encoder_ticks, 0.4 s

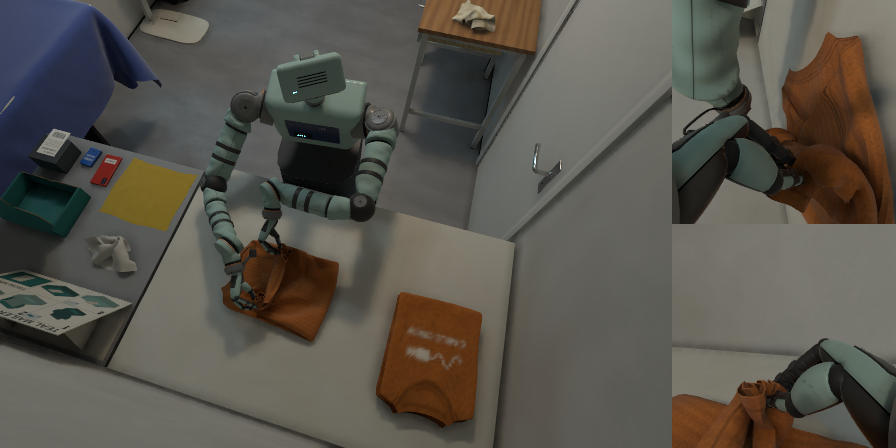R joints 62 30 -28 79 45 -44 79, 736 -67 88, 34 71 -61, 94 -23 25, 0, tips 12 30 105, 18 43 106, 3 42 106. L joints 99 21 -78 100 74 -124 87, 544 -42 88, 43 56 -71, -80 60 -1, 2, tips 13 -27 105, 18 -41 105, 1 -42 106. Torso joints 152. Base. Camera 969 228 1315, -41 -7 -91, -18 98 1
2749,2392,1734,2942,2557,1544,2941,0,12,30,105,18,43,106,3,42,106,3179,2290,1160,3184,2891,632,3040,2,13,-27,105,18,-41,105,1,-42,106,152,0,0,2048

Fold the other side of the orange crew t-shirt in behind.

2748,2396,1738,2939,2578,1542,2946,0,15,54,94,16,25,97,4,34,101,3184,2276,1154,3169,2898,620,3037,0,16,-54,94,15,-25,97,4,-32,101,152,0,0,2048
